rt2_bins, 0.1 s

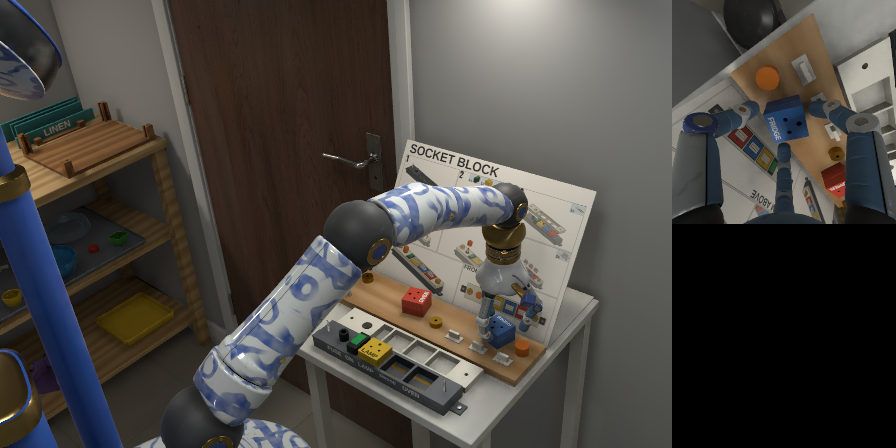R 641 29 54, -1 0 -100, -70 71 0, 64, tips 0 -40 147, 34 20 147, -35 20 146. Base. Camera -102 -731 934, 41 75 -52, 84 -53 -10

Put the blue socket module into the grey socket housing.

0 128 128 128 128 128 128 140 128 128 128 128 128 128 128 128 128 128 128 128
